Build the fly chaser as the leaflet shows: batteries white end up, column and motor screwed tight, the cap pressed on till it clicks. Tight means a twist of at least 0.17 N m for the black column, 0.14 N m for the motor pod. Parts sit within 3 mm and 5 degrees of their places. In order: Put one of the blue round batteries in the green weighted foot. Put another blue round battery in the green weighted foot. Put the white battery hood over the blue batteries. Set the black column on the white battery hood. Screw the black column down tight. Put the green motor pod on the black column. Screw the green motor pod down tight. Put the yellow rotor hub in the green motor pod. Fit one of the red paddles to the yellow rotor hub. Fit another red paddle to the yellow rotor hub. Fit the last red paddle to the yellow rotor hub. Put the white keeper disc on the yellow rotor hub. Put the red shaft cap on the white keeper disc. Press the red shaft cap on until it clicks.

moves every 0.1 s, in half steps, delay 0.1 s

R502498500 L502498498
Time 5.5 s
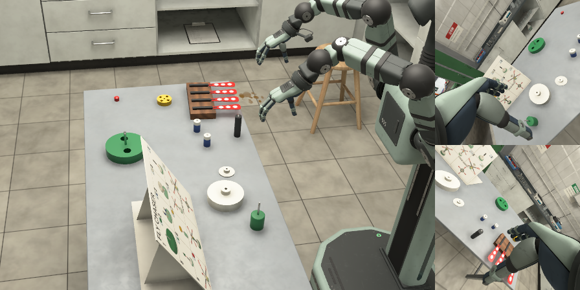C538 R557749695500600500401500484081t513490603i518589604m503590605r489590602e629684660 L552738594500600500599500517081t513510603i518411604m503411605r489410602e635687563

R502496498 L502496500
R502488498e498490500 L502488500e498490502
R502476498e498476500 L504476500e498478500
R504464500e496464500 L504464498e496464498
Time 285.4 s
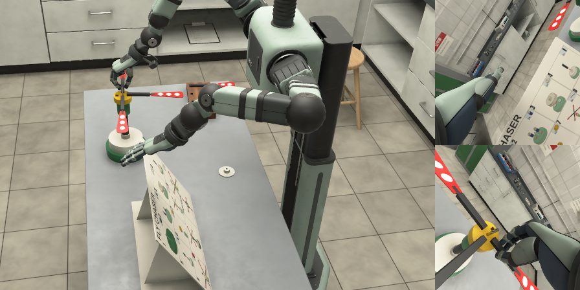C538 R427759661494600504402495478011t513527605i520550606m505549604r491536547e487651672 L468743537500600500600500494025t547413562i523380582m503371585r485378582e555679512

Rt501497500i500503500m500503500
Rt500494500i500507500m500507501r500499502
Rt500492500i500509500m500510501r500499504
Rr500499504
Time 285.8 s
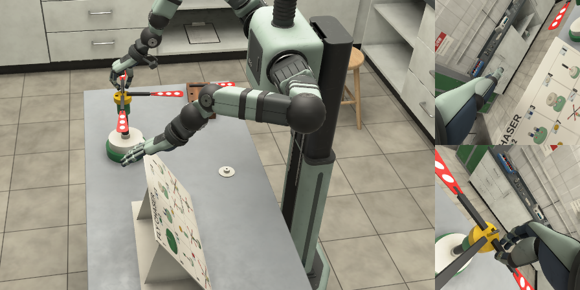C538 R427759660494600504403495478016t513524605i520553606m505553605r491536548e487651672 L468743537500600500600500494025t547413562i523380582m503371585r485378582e555679512

Rr500499505
hold
Rr501499504
hold
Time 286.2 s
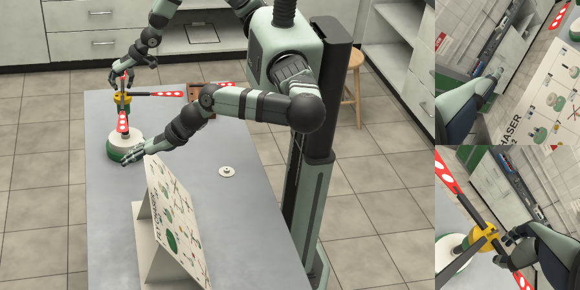C538 R427759660494600504403495478029t513519605i520560606m505560605r491535552e487651672 L468743537500600500600500494025t547413562i523380582m503371585r485378582e555679512

hold
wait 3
R502498502
R502494502
R502488502
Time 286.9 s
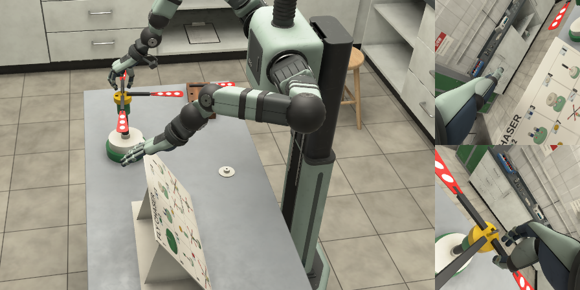C538 R427759661494600504403495478030t513518605i520561606m505561605r492534556e487651673 L468743537500600500600500494025t547413562i523380582m503371585r485378582e555679512

R502478502
R504466504
R505460511498502500500
R508462519498506500500
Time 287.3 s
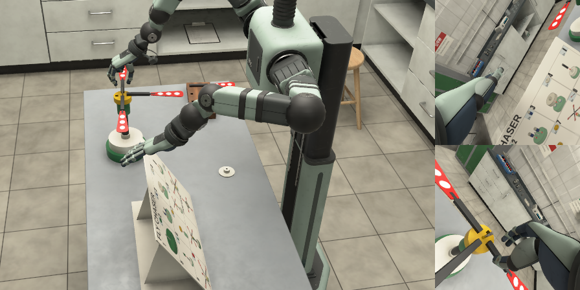C538 R427753661494600504403495478030t513518605i520561606m505561605r492534556e490648673 L468743537500600500600500494025t547413562i523380582m503371585r485378582e555679512

R511472537498512498500
R515484556500520498500
R521500576498528498500
R528512591498534498500
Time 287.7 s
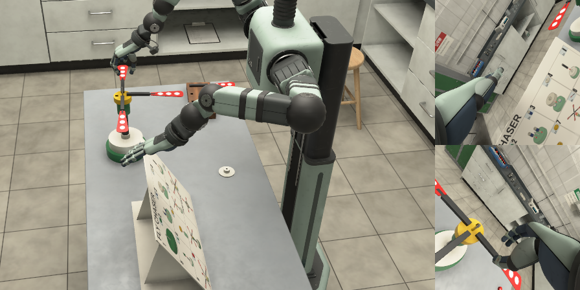C538 R429749669495600504401496489030t513518605i520561606m505561605r492534556e495644677 L468743537500600500600500494025t547413562i523380582m503371585r485378582e555679512

R531520601498536498500
R532524607496538498500
R532526607496540498500
R533526605498540498500
